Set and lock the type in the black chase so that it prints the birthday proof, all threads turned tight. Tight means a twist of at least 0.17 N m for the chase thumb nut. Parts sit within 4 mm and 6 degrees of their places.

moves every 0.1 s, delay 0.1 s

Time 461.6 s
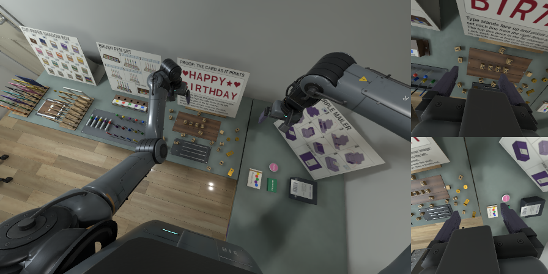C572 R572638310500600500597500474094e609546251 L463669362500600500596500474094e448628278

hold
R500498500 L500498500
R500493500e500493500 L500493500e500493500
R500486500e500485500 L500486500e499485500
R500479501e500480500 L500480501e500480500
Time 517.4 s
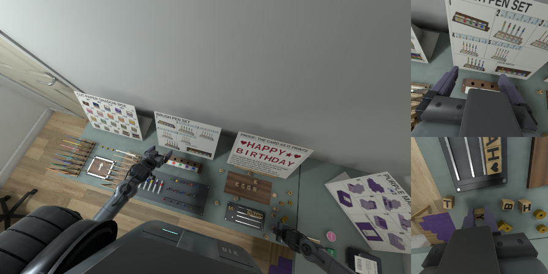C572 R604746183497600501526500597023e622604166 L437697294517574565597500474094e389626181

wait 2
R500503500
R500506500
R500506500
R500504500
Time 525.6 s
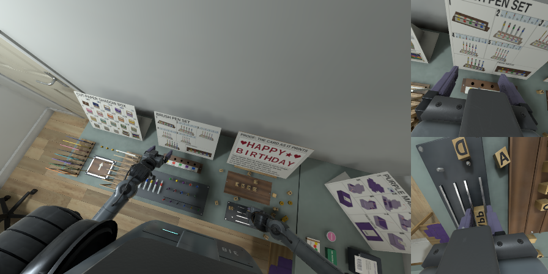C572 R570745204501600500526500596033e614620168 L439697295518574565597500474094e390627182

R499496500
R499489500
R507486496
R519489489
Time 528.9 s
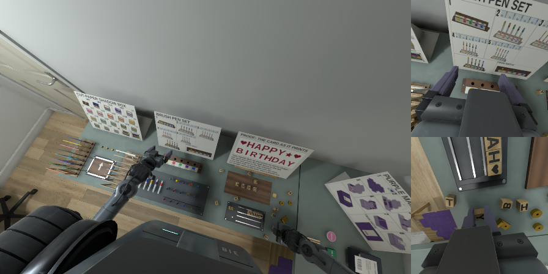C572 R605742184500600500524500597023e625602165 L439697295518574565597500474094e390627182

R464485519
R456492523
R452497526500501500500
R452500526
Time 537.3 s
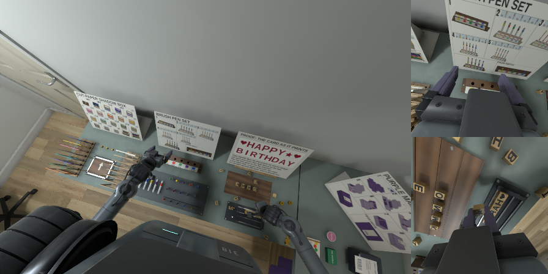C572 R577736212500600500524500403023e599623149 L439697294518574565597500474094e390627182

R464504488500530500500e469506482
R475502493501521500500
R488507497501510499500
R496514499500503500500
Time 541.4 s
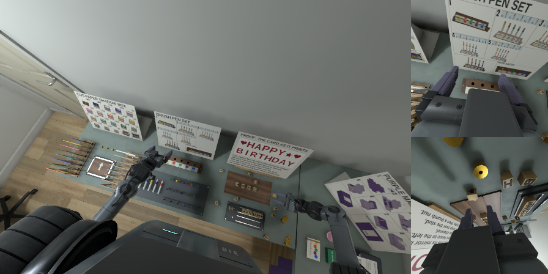C572 R613738228449583521462500408033e609629180 L439697295518574565597500474094e390627182

R502507500
R500508498499500500500
R500506499
hold
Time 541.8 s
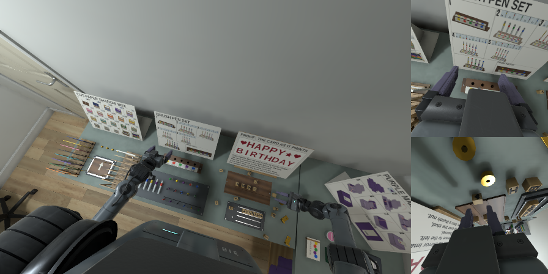C572 R614740229447582522462500408033e608629191 L437697294517574565597500474094e389626181

hold
hold
hold
hold
hold
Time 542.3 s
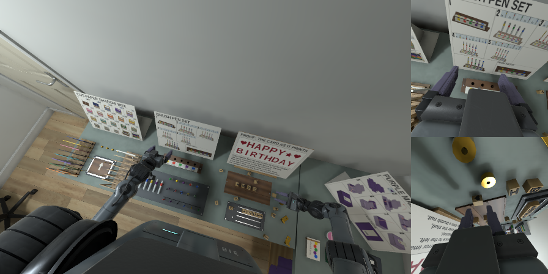C572 R614741229447582522462500408033e608629192 L437696294517574565597500474094e389626181

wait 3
R500504500500501500500
R501508501
R500510502500501500500
R503510502
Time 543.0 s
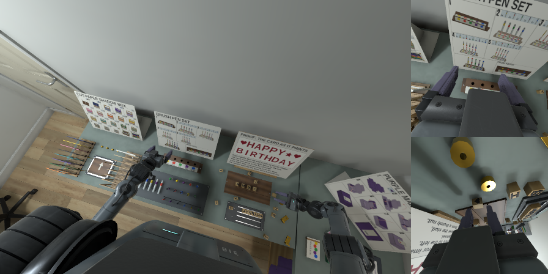C572 R614744229447582523461500408033e607629197 L437696294517574565597500474094e389626181

R504511499
R502510499
R499508499500500500484
R499505499
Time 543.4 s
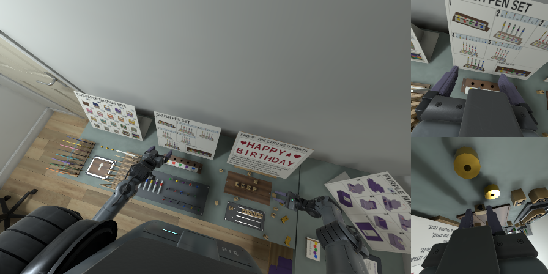C572 R614748229447582523460500408033e606629204 L437696294517574565597500474094e389626181

hold
hold
hold
hold
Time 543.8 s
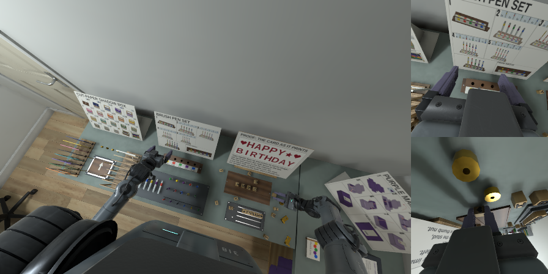C572 R614749229448582523460500408023e605630205 L437697294517574565597500474094e389626181

hold
R500501500500500500492e502499497
Re505497492
Re506496490
R500496500
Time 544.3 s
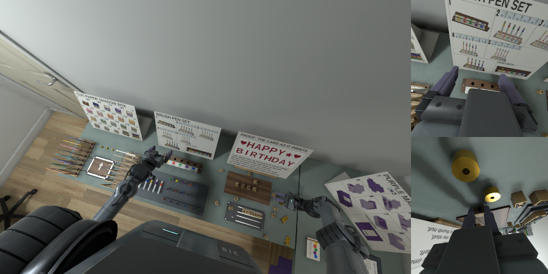C572 R614749229447582523460500408023e606629203 L437697294517574565597500474094e389626181

R499488500
R500481499
R500481495502498497500
R499484492505496493500
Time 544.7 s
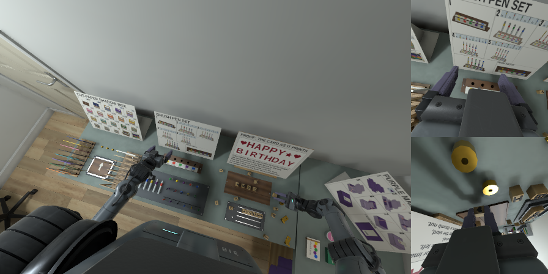C572 R614744229448582523460500408023e611626192 L437697294517574565597500474094e389626181

R499486490507495490500e506483446
R499486489508495489500e503481452
R497489485509492485500
R496492480510489480500
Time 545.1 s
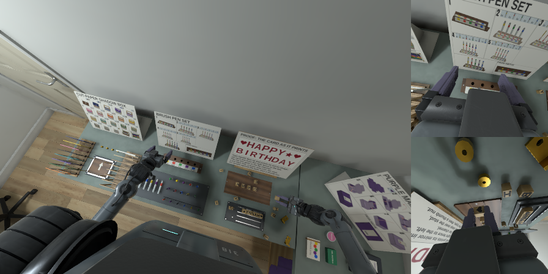C572 R616738225458587527468513406023e616618170 L439697295518574565596500474094e390627182

R494493477511488477500
R494493475512487474500
R493495469513483466500
R491497462513480459500
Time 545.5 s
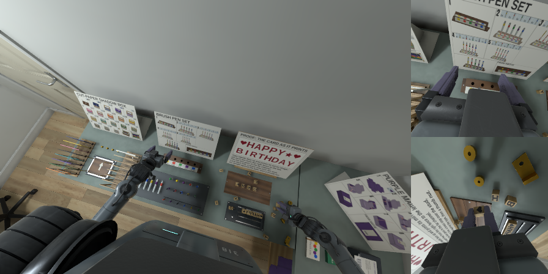C572 R612734215483592536494535407023e614606151 L437697294517574565597500474094e389626181

R490501456510479455500
R491504455506480453500
R491508457503483453500e439538478
R490510461500486456500
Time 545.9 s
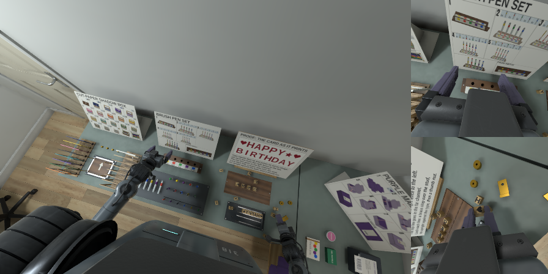C572 R609734197527581551547535419023e599607135 L437697294517574565597500474094e389626181

R490508471499489465500
R491508480498493476500
R495516490498497487500
R497525498
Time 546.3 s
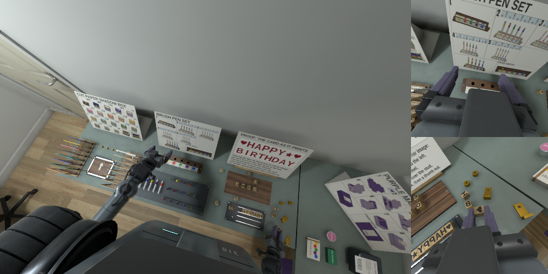C572 R606737184554561558569506428023e576623133 L437696294517574565597500474094e389626181

R499521501
R499512501
R499506499
R500502500
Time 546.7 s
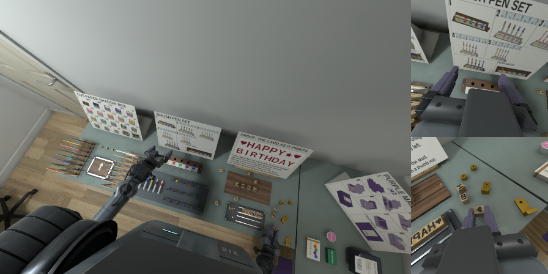C572 R605745183558557558571500429023e569631139 L437697294517574565597500474094e389626181

hold
hold
hold
hold
R500504500500499500500
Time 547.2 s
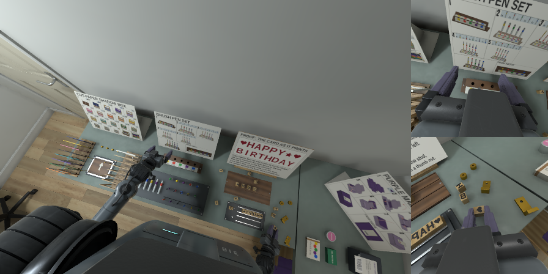C572 R605745183558558558571500429023e569631139 L437697294517574565597500474094e389626181

R500507500
R500506500
R500504500
R500502500
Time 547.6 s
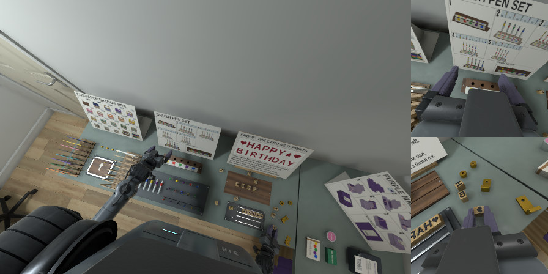C572 R605748183557558558571500430023e567633141 L437697294517574565597500474094e389626181

R500501500
hold
hold
R500501500500500500510
hold
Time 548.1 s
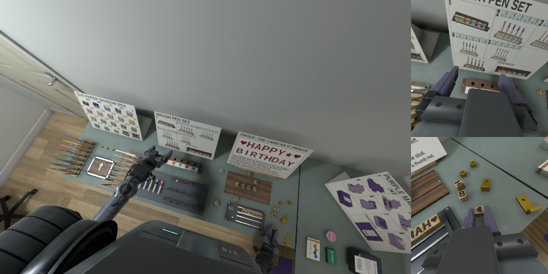C572 R605748183557557558571500430023e567633142 L437697294517574565597500474094e389626181

hold
hold
hold
R500500500
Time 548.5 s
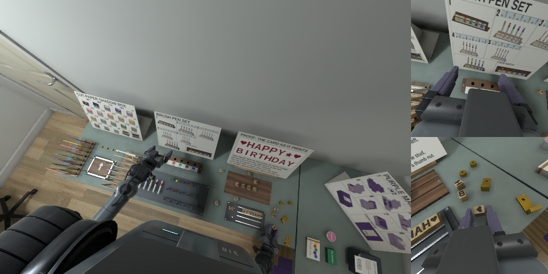C572 R605748183557557558571500430033e566634142 L437697294517574565597500474094e389626181

R500493500
R500481500
R502476500497500503500
R503480501490500510500
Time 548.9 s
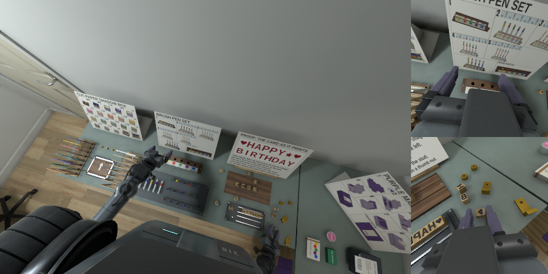C572 R605743183557558558571500430033e569630138 L437697294517574565597500474094e389626181

R504489503483500518500e562455488
R503497504476500525500e572453505
R501503505474500528500e573458523
R500504505474499527500e569467541
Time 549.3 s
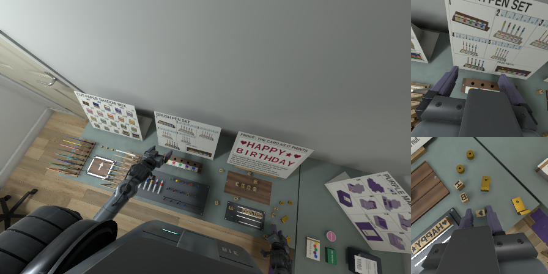C572 R606739184535586536571501429033e594612134 L437697294517574565597500474094e389626181

R501504502475499524500e556478549
R504502500479500519500e535488539
R504502499484501515500e517498525
R501504498491501509500
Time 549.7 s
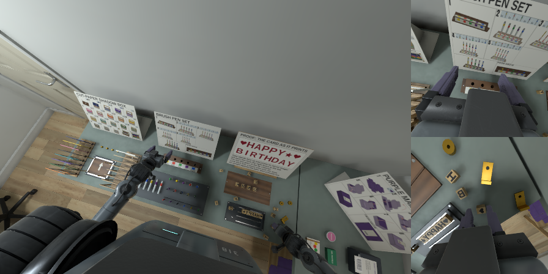C572 R606741185505600505572500430033e616602151 L437697294517574565597500474094e389626181

R501506500
R499508500
R501507501
R501504500
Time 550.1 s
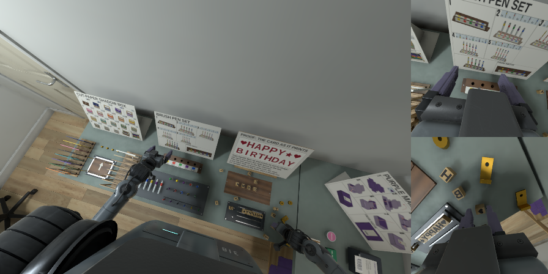C572 R606743184500600500571500430033e617604153 L437696294517574565597500474094e389626181

hold
hold
hold
R500506500
R500512500
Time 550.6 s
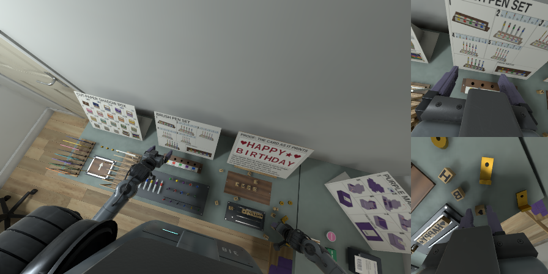C572 R607744184500600500571500430033e616605153 L437697294517574565597500474094e389626181

R499512500
R500509500500500500484
hold
hold
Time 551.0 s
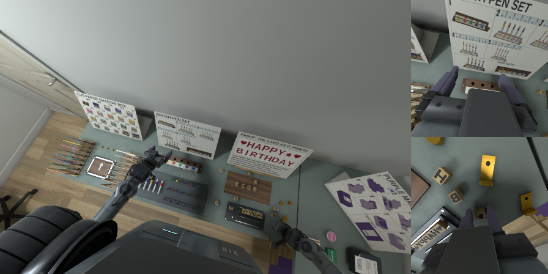C572 R607748184500600500571500430033e614609154 L437696294517574565597500474094e389626181

hold
hold
hold
R500498500
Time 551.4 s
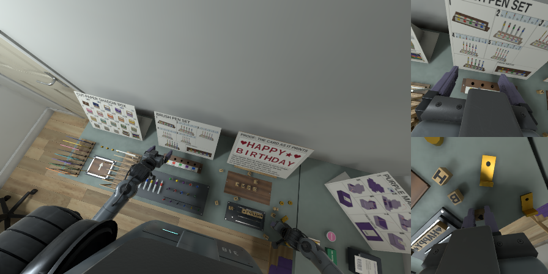C572 R607749184500600500571500430023e614609154 L437697294517574565597500474094e389626181

R500488500500500500491
R498477501500498500500
R491474504500489500500
R480478509500478500500
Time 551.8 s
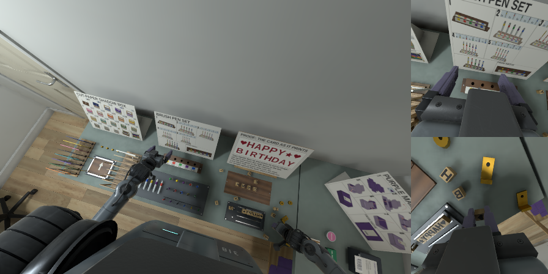C572 R606742185500600500574500432023e616604153 L437697294517574565597500474094e389626181

R469485514500466500500
R462491517500457500500
R458495518499454500500
R458497518499454500500
